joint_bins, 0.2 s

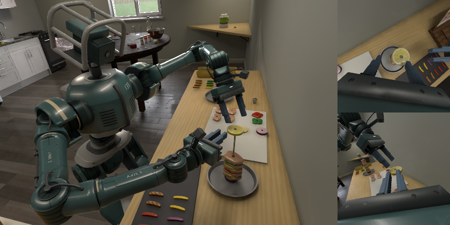R joints 82 33 -86 90 -11 23 -86, 530 68 283, 16 99 -3, 99 -16 -1, 14. L joints 118 50 -101 103 -85 71 31, 531 188 289, 45 -20 -87, -40 -92 0, 65. Torso joints 377. Base. Camera 764 -464 704, -56 67 -50, 80 60 -9

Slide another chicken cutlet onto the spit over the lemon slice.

129 111 127 116 126 123 130 33 123 157 130 139 134 129 93 151 128 128 128 128
